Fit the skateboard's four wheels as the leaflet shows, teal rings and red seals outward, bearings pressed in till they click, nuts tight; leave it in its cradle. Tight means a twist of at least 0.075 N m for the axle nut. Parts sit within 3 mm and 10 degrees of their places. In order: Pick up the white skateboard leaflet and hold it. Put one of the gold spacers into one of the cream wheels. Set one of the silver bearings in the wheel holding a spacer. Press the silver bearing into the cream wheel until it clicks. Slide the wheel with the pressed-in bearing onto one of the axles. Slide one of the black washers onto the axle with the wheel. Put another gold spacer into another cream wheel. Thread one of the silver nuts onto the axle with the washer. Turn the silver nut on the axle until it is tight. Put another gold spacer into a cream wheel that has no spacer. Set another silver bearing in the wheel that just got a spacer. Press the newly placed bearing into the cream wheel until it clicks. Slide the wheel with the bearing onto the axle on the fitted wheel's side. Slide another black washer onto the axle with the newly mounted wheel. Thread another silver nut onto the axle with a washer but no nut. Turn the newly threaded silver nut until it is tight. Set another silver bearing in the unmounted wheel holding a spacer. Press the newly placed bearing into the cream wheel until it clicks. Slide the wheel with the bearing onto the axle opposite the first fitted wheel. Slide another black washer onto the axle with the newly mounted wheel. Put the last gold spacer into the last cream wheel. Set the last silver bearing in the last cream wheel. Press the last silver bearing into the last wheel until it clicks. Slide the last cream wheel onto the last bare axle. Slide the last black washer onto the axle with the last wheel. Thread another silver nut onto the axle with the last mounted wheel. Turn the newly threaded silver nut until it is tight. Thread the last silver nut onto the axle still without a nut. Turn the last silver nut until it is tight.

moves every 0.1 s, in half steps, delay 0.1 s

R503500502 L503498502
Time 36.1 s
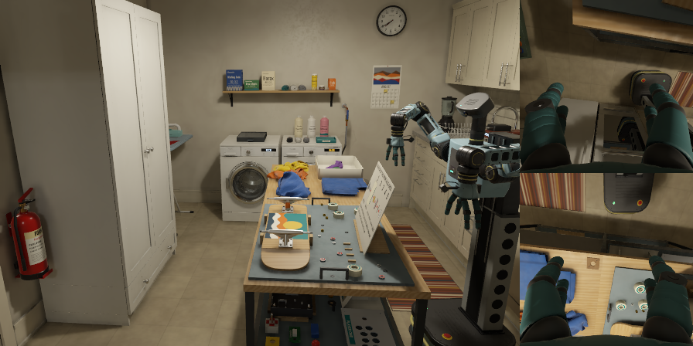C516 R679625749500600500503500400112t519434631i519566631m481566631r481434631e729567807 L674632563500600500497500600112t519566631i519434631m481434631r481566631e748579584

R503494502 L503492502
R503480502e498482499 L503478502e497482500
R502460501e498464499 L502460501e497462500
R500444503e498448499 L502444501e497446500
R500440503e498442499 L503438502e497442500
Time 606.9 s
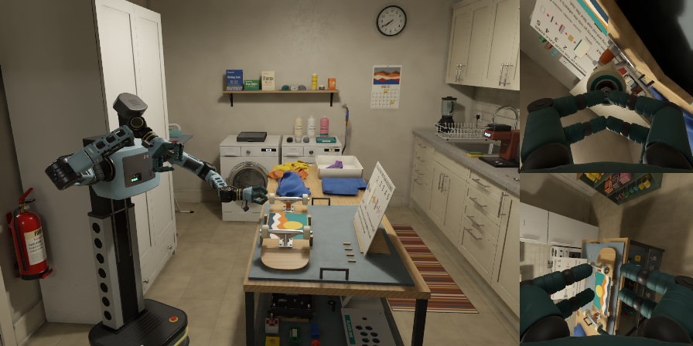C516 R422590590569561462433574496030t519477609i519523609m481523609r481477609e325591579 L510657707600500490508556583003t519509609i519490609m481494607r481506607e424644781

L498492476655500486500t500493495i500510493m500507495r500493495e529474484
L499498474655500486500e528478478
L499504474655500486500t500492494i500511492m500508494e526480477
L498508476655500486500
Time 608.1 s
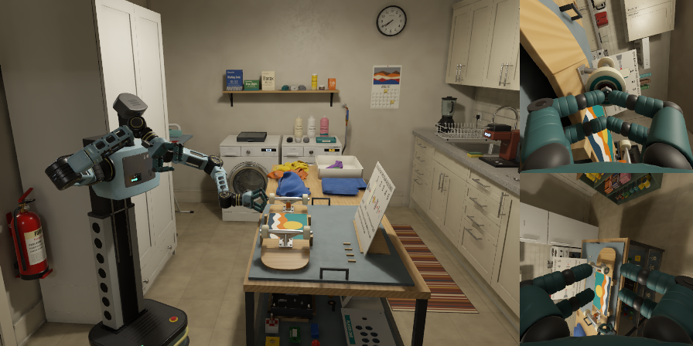C516 R422590590569561462433574496030t519477609i519523609m481523609r481477609e325592579 L510662700600500490496406466003t519509609i519490609m481495607r481506607e433635774

L502516514630500490500
L500510510583500494500
L501504506
hold
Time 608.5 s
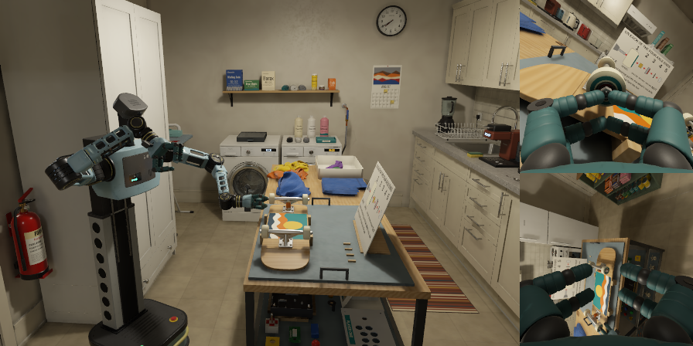C516 R422590590569561462433574496030t519477609i519523609m481523609r481477609e325592579 L510665702600500490492449414003t519509609i519490609m481495607r481506607e435632773

hold
L500500500
Lt500494496i500509494m500506496r500494496
Lt500498499i500503498m500502499r500498499
L500500500497500500500t500501500i500499500m500499500r500501500
L500498497487500501500t500504500i500496500m500497500r500503500
L501498496470500503500t500506500i500494500m500495499r500505499
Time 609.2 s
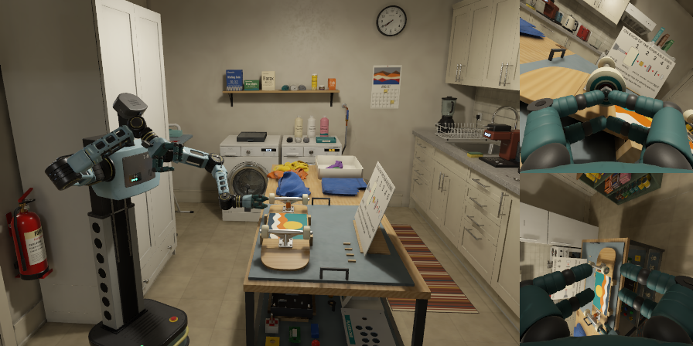C516 R422590590569561462433574496030t519477609i519523609m481523609r481477609e325592579 L510665702600500490492450414004t519509609i519490609m481494608r481507608e435632773

L499492492434500506500t500509500i500490500m500490500r500509500
L497486490397500510500t500505500m500491501r500508501e497512498
L495482489371500511500i500497500
L496478492361500511500r500503501
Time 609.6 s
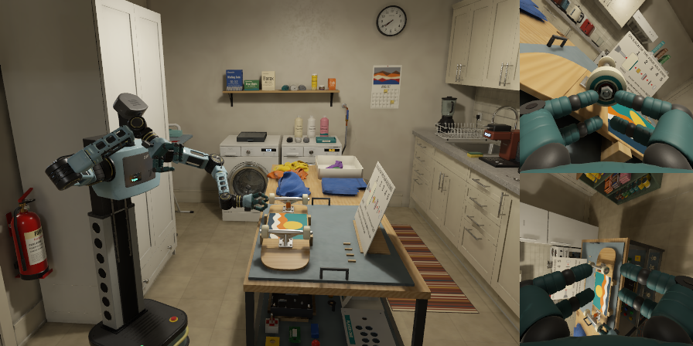C516 R422590590569561462433574496030t519477609i519523609m481523609r481477609e325592579 L510664701600500490494420440021t519517609i519481609m481485608r481515608e434633773

L498476496357500513500i500502500r500502501
L497476500357500513500
L498476506357500513500
L499478509357500513500e486516512
